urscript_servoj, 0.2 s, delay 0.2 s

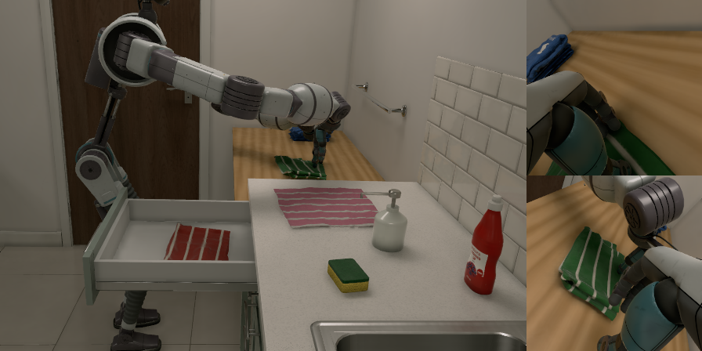R joints 93 50 -85 84 113 -58 -58, 752 -223 941, 0 2 -100, 18 98 2, 46, tips 22 25 153, 29 91 154, 6 91 154. L joints 74 11 -66 69 16 -100 102, 838 37 823, 2 1 -100, -57 -82 -2, 45, tips 21 -25 153, 30 -91 154, 6 -91 154. Torso joints 508. Base. Camera 95 -2014 1503, 22 92 -33, 98 -22 5
servoj([1.6261, 0.8786, -1.4836, 1.4587, 1.9710, -1.0050, -1.0118]) # right
rq_move(157) # right
set_thumb([0.022, 0.025, 0.153]) # right
set_index([0.029, 0.091, 0.154]) # right
set_middle([0.006, 0.091, 0.154]) # right
servoj([1.2952, 0.1975, -1.1571, 1.2072, 0.2706, -1.7397, 1.7845]) # left
rq_move(158) # left
set_thumb([0.021, -0.025, 0.153]) # left
set_index([0.030, -0.091, 0.154]) # left
set_middle([0.006, -0.091, 0.154]) # left
set_torso([0.508])
set_base([0.000, 0.000, 0.0000])

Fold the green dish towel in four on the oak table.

servoj([1.6271, 0.8774, -1.4834, 1.4571, 1.9711, -1.0059, -1.0118]) # right
set_middle([0.006, 0.090, 0.154]) # right
servoj([1.2934, 0.1958, -1.1591, 1.2016, 0.2671, -1.7349, 1.7856]) # left
rq_move(200) # left
set_thumb([0.022, -0.039, 0.151]) # left
set_index([0.030, -0.083, 0.153]) # left
set_middle([0.006, -0.086, 0.153]) # left
set_base([0.000, 0.000, 0.0001])
